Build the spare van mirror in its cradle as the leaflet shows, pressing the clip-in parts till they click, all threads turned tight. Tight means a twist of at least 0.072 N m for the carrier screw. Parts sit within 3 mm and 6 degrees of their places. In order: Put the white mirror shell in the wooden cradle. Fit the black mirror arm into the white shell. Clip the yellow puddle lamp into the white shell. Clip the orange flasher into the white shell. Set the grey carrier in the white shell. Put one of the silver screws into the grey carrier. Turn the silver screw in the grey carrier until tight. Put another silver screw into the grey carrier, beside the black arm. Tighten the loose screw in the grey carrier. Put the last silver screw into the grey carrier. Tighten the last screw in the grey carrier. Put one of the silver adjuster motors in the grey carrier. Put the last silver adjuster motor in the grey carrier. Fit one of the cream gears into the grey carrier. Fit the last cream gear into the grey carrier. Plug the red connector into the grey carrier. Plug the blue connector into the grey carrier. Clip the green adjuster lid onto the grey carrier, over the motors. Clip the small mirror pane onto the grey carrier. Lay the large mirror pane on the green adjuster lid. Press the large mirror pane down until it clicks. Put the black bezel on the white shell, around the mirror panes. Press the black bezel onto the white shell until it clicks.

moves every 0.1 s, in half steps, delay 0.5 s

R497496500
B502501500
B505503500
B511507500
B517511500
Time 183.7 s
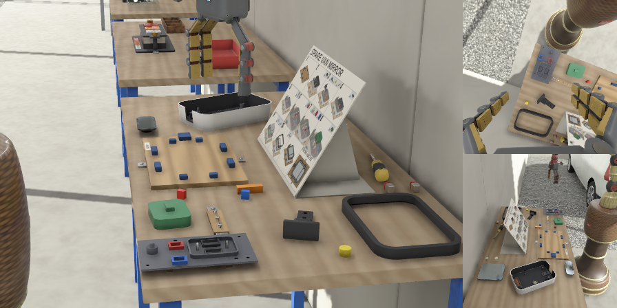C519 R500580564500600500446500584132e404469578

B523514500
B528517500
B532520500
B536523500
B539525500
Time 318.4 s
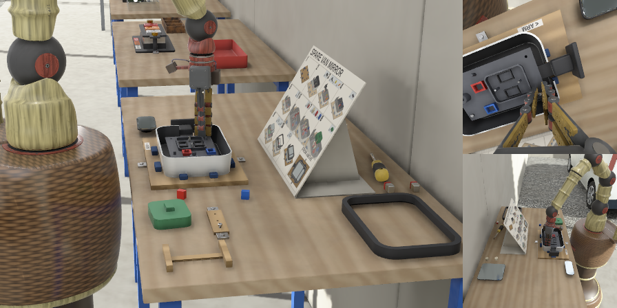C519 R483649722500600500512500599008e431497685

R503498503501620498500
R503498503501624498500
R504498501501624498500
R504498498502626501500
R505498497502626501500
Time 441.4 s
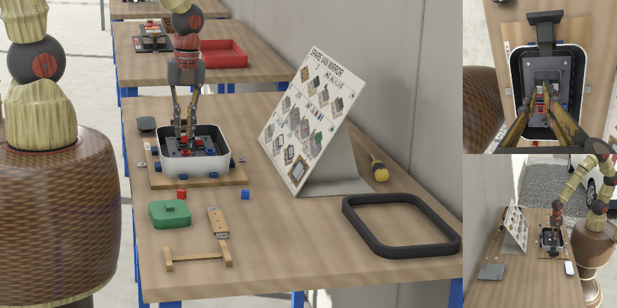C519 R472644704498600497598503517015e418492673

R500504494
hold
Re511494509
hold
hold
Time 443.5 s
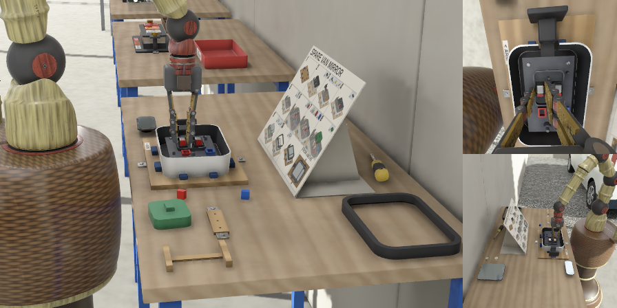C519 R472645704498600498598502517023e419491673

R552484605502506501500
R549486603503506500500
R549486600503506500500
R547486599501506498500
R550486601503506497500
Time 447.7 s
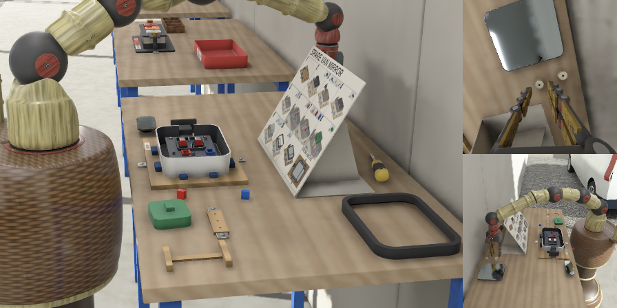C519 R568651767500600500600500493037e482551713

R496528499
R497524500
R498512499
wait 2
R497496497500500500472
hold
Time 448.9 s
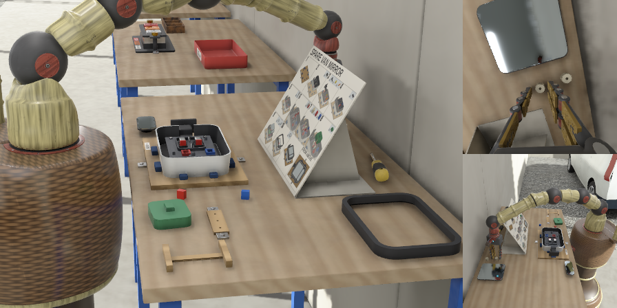C519 R568657768500600500600500493037e482555714

hold
hold
hold
hold
hold
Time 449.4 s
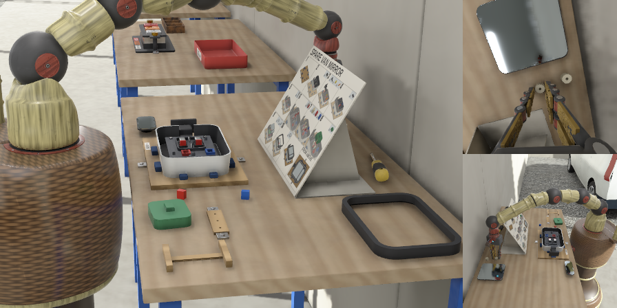C519 R568657768500600500600500493020e482555714

hold
hold
R498482496
R498464496
R498432499
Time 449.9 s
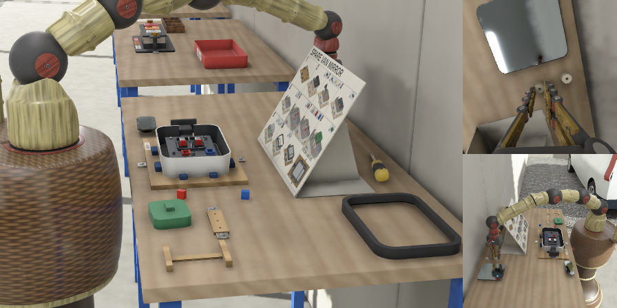C519 R568657768500600500600500493019e482555714

R497408497
R497388497
R491384495
R474386496
R453394496
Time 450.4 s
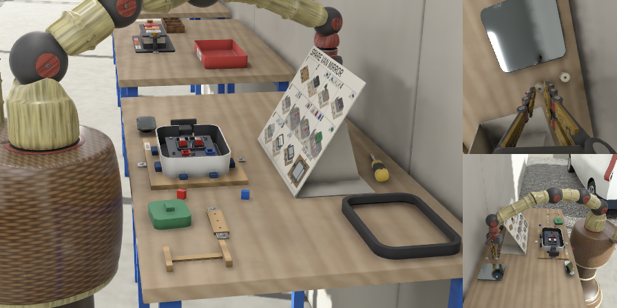C519 R568648768500600500600500493018e482551713

R426412497
R412436495500502500500
R409484496
R412528495
R408548497
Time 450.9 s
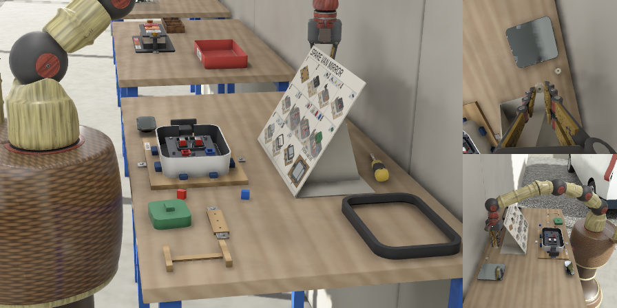C519 R563623768500600500600500493018e475535711

R399538498
R388522496500502500500
R380512492
R381508488
R387510482500502503500
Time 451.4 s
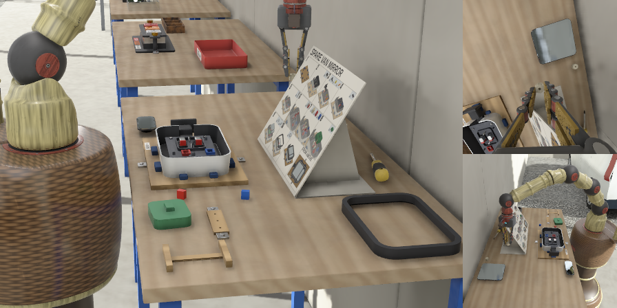C519 R538623768501600500600499492018e460518707

R398514460
R411514434
R429512410
R447510396
R458510390499502502500
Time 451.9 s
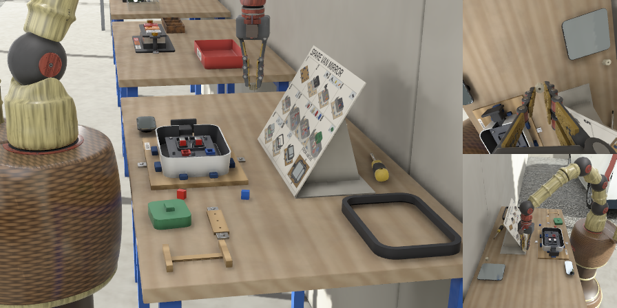C519 R512627766501600500600499491018e443506703

R462512388
R462512388
R460510387
R460510387499502502500
R462510388
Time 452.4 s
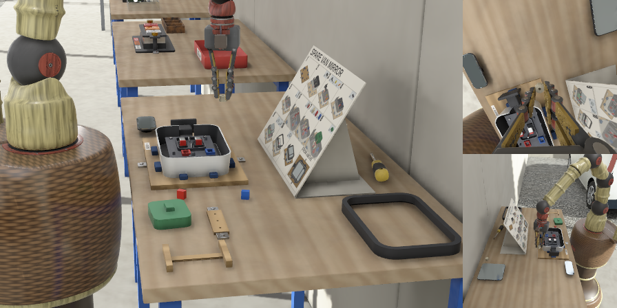C519 R494631744501600501599500490018e431496690

R463510389
R465510393
R469514410
R478518434
R487520463
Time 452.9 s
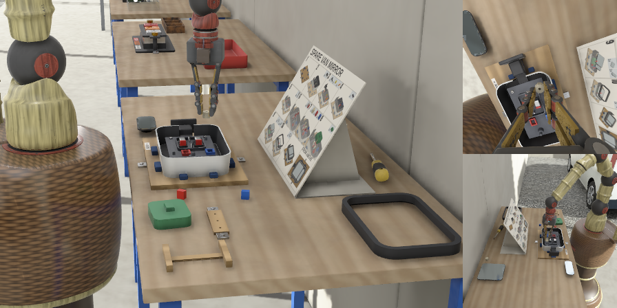C519 R484634716500600501599500488018e421491675

R494520482
R498516493498502499500
R500510497
hold
hold
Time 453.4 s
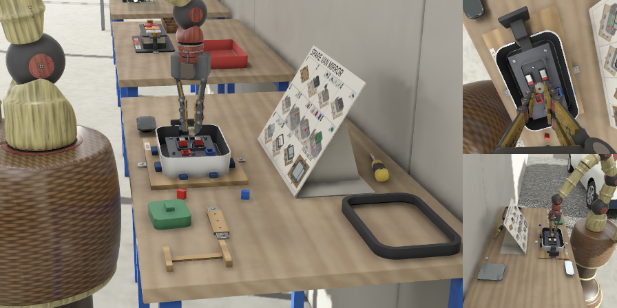C519 R477639697500600501599500488018e416490668

hold
hold
hold
R500498500
hold
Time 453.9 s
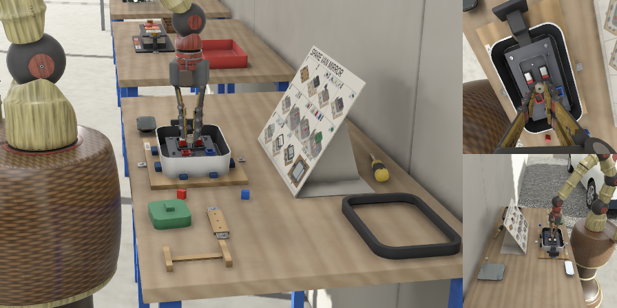C519 R477642696500600500599500487018e418491669

hold
R500498497
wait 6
R498502499
R498508499
R498514499
R498516499
R498516499
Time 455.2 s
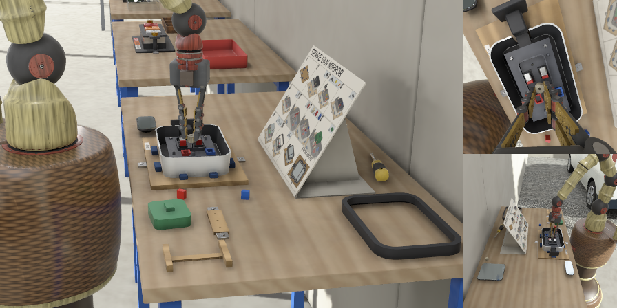C519 R477642696500600500599500487018e418491669

R500512497
R500508497
R498506499
hold
hold
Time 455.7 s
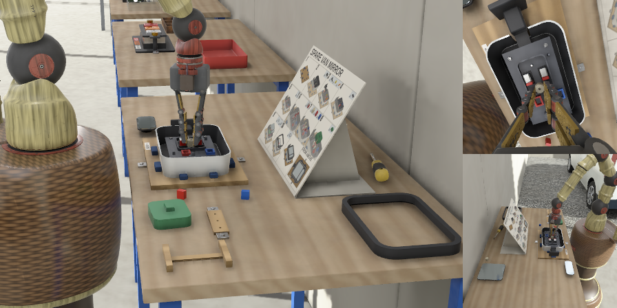C519 R477646697500600500599500487018e421492670

R498500499
R498500499500500500510
R498498499500500500508
hold
hold
hold
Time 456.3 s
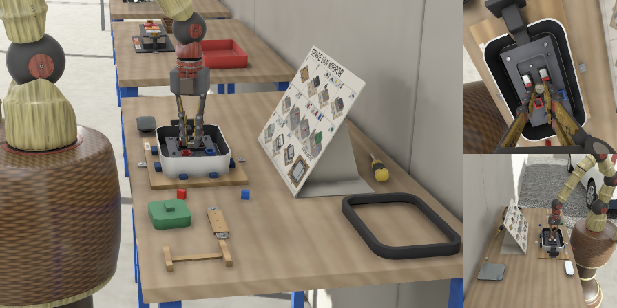C519 R478647696500600500599500487018e422493671

hold
hold
hold
R500490497
R500480497
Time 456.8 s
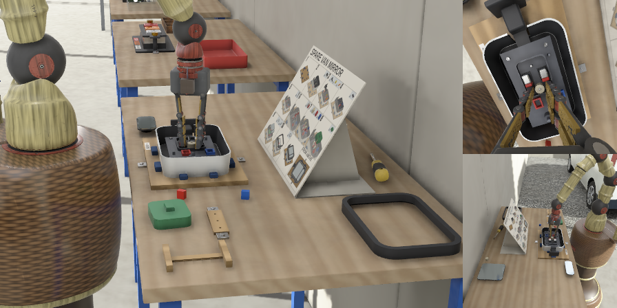C519 R477647697500600500599500487027e422493671

R498466499
R497458497
R498462499
R500472497
hold
hold
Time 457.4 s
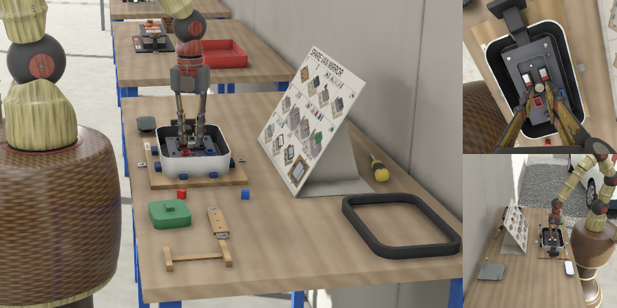C519 R478642697500600500599500487027e419491670

R498498499
hold
B500501500
B503507500
B508519500
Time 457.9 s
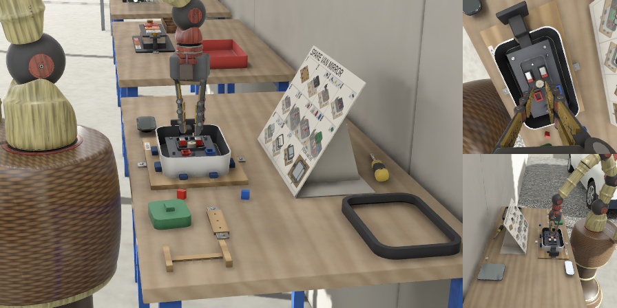C519 R478638696500600500599500487027e415490668

B513533500
B517545500
B521554500
B523559500
B524560500
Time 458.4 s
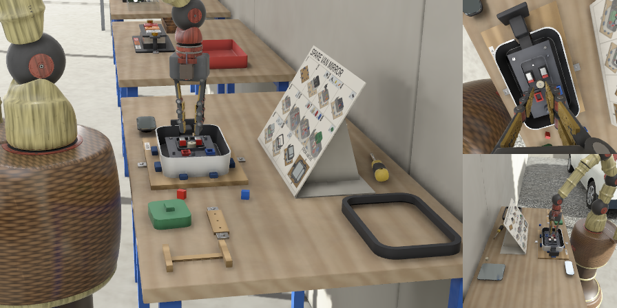C519 R477638699500600501599500487027e415490671

B522556499
B520549499
B516540500
B511527500
B505513500
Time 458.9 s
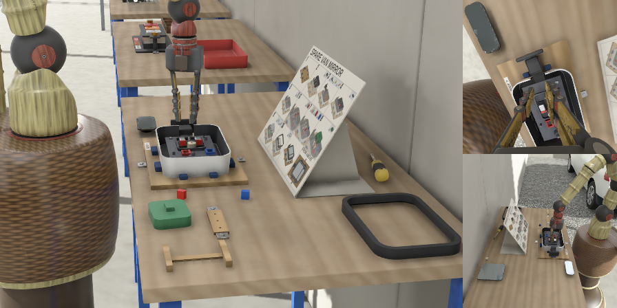C519 R471638731500600500599500487027e409490699

hold
hold
hold
hold
hold
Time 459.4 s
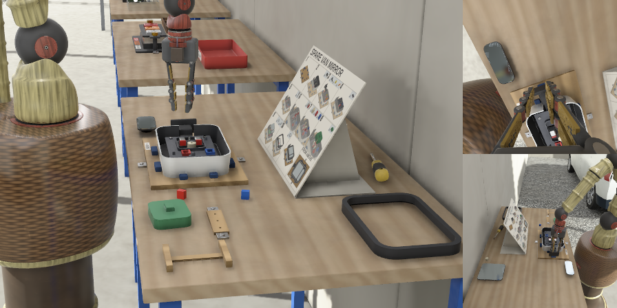C519 R468638747500600499599500487027e405489718

hold
hold
hold
R501484498
R509474505500500500509
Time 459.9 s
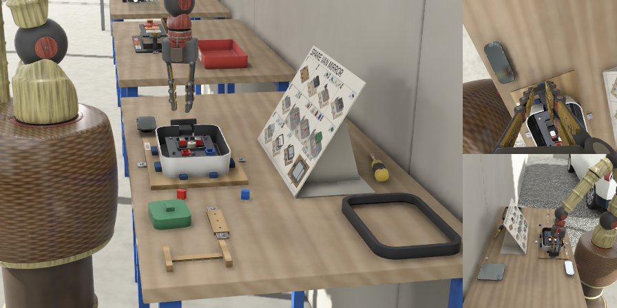C519 R468638747500600500599500487027e406490718

R533476520500496500500
R558490534500494500500
R582502549500492500500
R592510555500492500500
R596510557500490500500
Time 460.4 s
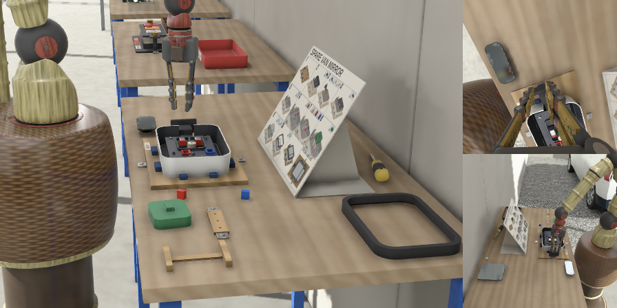C519 R469635747500600500599500487027e404489717

R596510554501490498500
R600508546503490497500
R602510538501490498500
R608508527501490498500
R611510519501492498500
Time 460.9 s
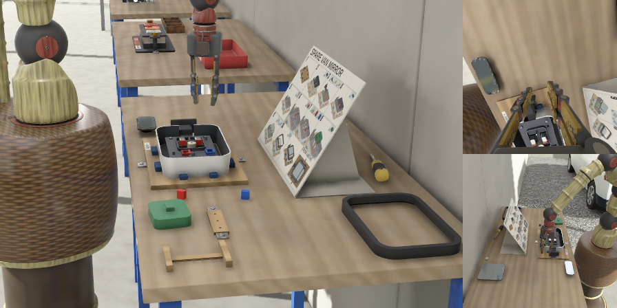C519 R488637759499600499600501494036e421494726

R611510511503492497500
R613508507503490497500
R612508504501490498500
R611510506500490497500
R613510507500490497500
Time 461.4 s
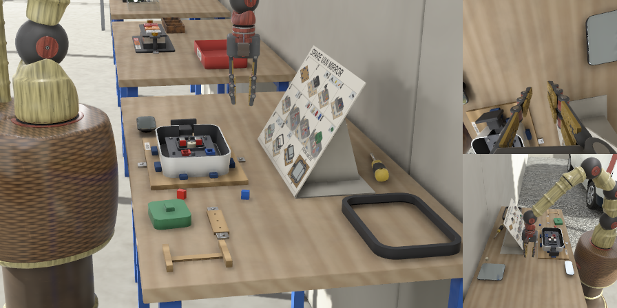C519 R515640769499600499600501503036e441505734

R613508507500490497500
R613508507501492498500
R610510507501492498500
R608510506500492497500
R603508506500490497500
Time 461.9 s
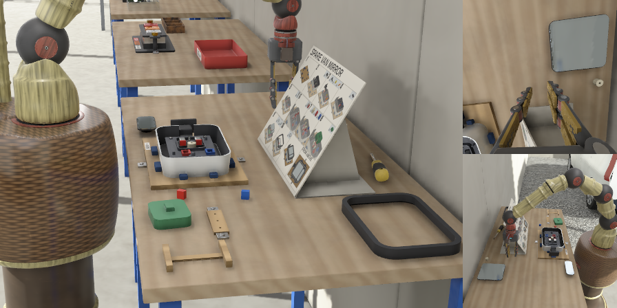C519 R548643771499600500599501512036e460520738

R587508506501492496500
R566508504501494496500
R538510501
R518512500501498498500
R504512501
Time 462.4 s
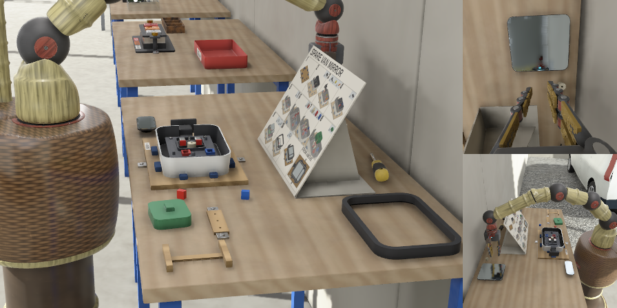C519 R573646773499600499598501519036e479544741

R500508500
R496504502
hold
hold
hold
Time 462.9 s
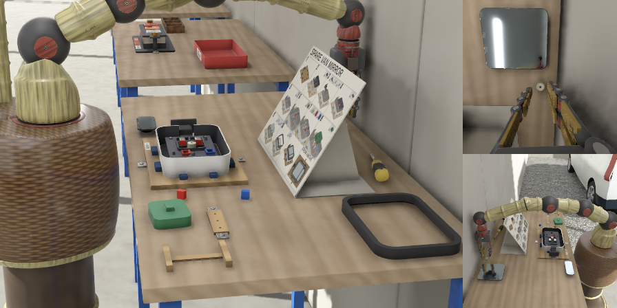C519 R584650773499600500598501522036e486558741

hold
hold
R493494499
R492494501
hold
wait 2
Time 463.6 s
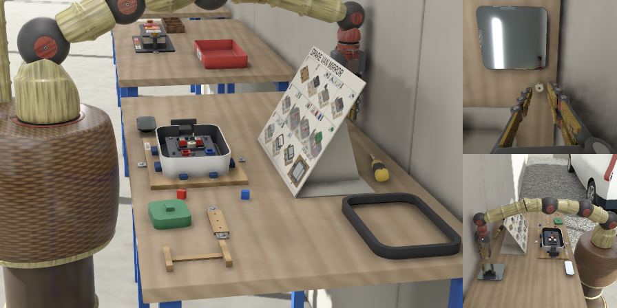C519 R584651774500600500598500522036e486559741

R496508499
R494518498
R494526498498500499500
R497522497
R496514499
hold
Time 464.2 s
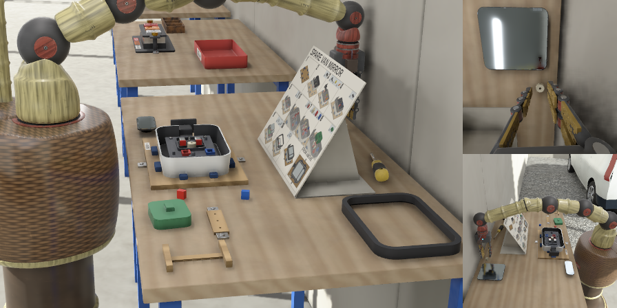C519 R584651774500600500598500522036e485558741

hold
R496494499500500500473
hold
hold
hold
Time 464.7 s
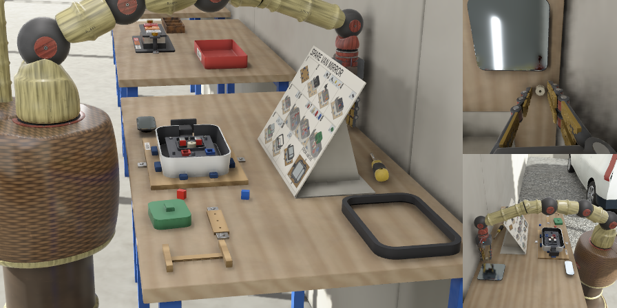C519 R583657774500600500598500522036e486560742

hold
hold
hold
hold
hold
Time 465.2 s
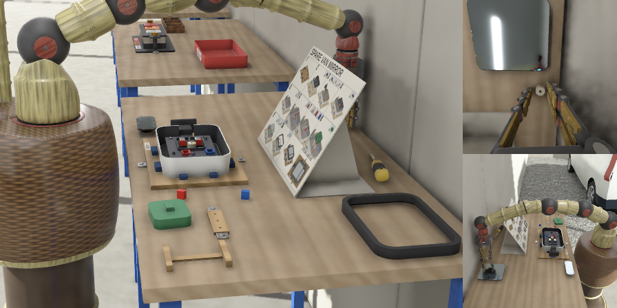C519 R583657773500600500598500522026e486560742

hold
hold
hold
R494480500
R494462500
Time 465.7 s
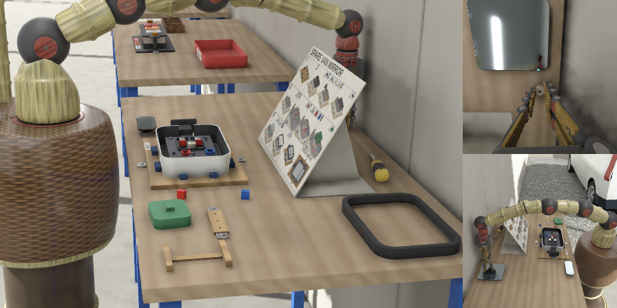C519 R583657773500600500598500522018e486560742

R490430499500498500500
R477414499500494500500
R451412495500486500500
R421428493500478500500
R399456492500470500500
